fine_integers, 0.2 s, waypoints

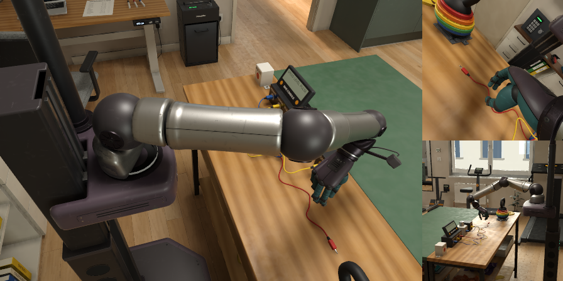R 565 -106 80, 2 -7 -100, -95 -31 1, 24, tips 15 27 124, 23 66 125, 6 66 125, -10 40 66, -21 39 60. Base. Camera 106 -487 816, 20 67 -71, 96 -28 1
56541,-10580,8044,25010,-18173,873,2398,1499,2729,12394,2347,6625,12520,603,6629,12540,-960,3996,6624,-2137,3894,5982,0,0,0

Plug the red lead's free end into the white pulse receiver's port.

55522,-16623,7065,23055,-20742,892,2389,1494,2734,12395,2352,6644,12524,606,6648,12547,-964,4007,6583,-2102,3907,5952,5,1,0
